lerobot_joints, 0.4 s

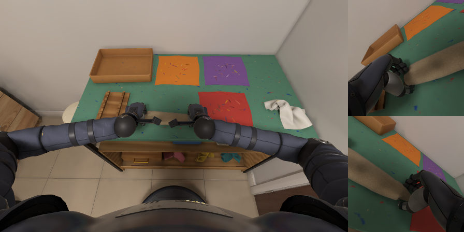R joints 38 34 -77 114 -1 -78 83, 479 -76 800, 17 6 -98, 98 -4 17, 41, tips 15 18 125, 21 74 126, 4 74 125, -12 75 122, -27 76 109. L joints 46 45 -85 117 2 -72 90, 487 142 801, 18 -5 -98, -98 -7 -17, 42, tips 15 -18 125, 21 -74 125, 4 -74 125, -12 -75 122, -27 -77 109. Torso joints 707. Base. Head 0 58. Camera 119 0 1404, 53 0 -85, 0 -100 0
{"right_j1.pos": 38.5, "right_j2.pos": 34.2, "right_j3.pos": -77.4, "right_j4.pos": 114.4, "right_j5.pos": -1.1, "right_j6.pos": -78.1, "right_j7.pos": 83.5, "right_grip.pos": 43, "right_thumb_x.pos": 15.2, "right_thumb_y.pos": 17.9, "right_thumb_z.pos": 124.8, "right_index_x.pos": 21.1, "right_index_y.pos": 74.2, "right_index_z.pos": 125.6, "right_middle_x.pos": 4.3, "right_middle_y.pos": 73.9, "right_middle_z.pos": 125.3, "right_ring_x.pos": -12.3, "right_ring_y.pos": 75.0, "right_ring_z.pos": 121.8, "right_little_x.pos": -27.2, "right_little_y.pos": 76.5, "right_little_z.pos": 109.5, "left_j1.pos": 45.6, "left_j2.pos": 45.4, "left_j3.pos": -84.7, "left_j4.pos": 116.9, "left_j5.pos": 2.4, "left_j6.pos": -71.6, "left_j7.pos": 90.3, "left_grip.pos": 43, "left_thumb_x.pos": 15.1, "left_thumb_y.pos": -17.7, "left_thumb_z.pos": 125.0, "left_index_x.pos": 21.0, "left_index_y.pos": -74.5, "left_index_z.pos": 125.4, "left_middle_x.pos": 4.2, "left_middle_y.pos": -74.1, "left_middle_z.pos": 125.5, "left_ring_x.pos": -12.1, "left_ring_y.pos": -75.1, "left_ring_z.pos": 121.5, "left_little_x.pos": -27.3, "left_little_y.pos": -77.1, "left_little_z.pos": 109.3, "t1.pos": 706.7, "forward.pos": 0.0, "left.pos": 0.0, "turn_left.pos": 0.0, "pan.pos": 0.1, "tilt.pos": 58.1}

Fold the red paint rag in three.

{"right_j1.pos": 38.7, "right_j2.pos": 35.4, "right_j3.pos": -76.8, "right_j4.pos": 114.9, "right_j5.pos": 0.6, "right_j6.pos": -77.7, "right_j7.pos": 82.8, "right_grip.pos": 42, "right_thumb_x.pos": 15.1, "right_thumb_y.pos": 18.4, "right_thumb_z.pos": 124.8, "right_index_x.pos": 21.3, "right_index_y.pos": 75.3, "right_index_z.pos": 125.7, "right_middle_x.pos": 4.3, "right_middle_y.pos": 74.0, "right_middle_z.pos": 125.3, "right_ring_x.pos": -12.5, "right_ring_y.pos": 75.4, "right_ring_z.pos": 122.0, "right_little_x.pos": -27.1, "right_little_y.pos": 76.7, "right_little_z.pos": 109.5, "left_j1.pos": 45.8, "left_j2.pos": 46.5, "left_j3.pos": -84.4, "left_j4.pos": 117.0, "left_j5.pos": 4.0, "left_j6.pos": -70.7, "left_j7.pos": 89.5, "left_grip.pos": 42, "left_thumb_x.pos": 15.0, "left_thumb_y.pos": -19.8, "left_thumb_z.pos": 124.1, "left_index_x.pos": 20.9, "left_index_y.pos": -73.9, "left_index_z.pos": 125.3, "left_middle_x.pos": 4.2, "left_middle_y.pos": -74.3, "left_middle_z.pos": 125.5, "left_ring_x.pos": -12.1, "left_ring_y.pos": -75.2, "left_ring_z.pos": 121.5, "left_little_x.pos": -27.5, "left_little_y.pos": -77.3, "left_little_z.pos": 109.7, "t1.pos": 706.8, "forward.pos": 0.0, "left.pos": 0.0, "turn_left.pos": 0.0, "pan.pos": 0.2, "tilt.pos": 58.0}
